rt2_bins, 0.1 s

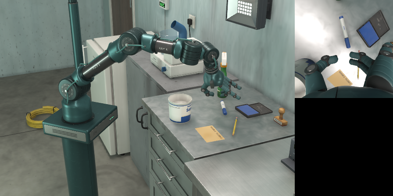R 743 111 106, 12 32 -94, 98 13 17, 28, tips 0 -25 128, 35 100 132, 12 21 131, -12 21 131, -35 100 132. Camera 1173 -1590 900, -38 82 -42, 91 41 -3

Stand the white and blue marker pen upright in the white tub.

0 115 117 134 125 124 136 204 128 128 128 128 128 128 128 128 128 128 128 128 128 128 128
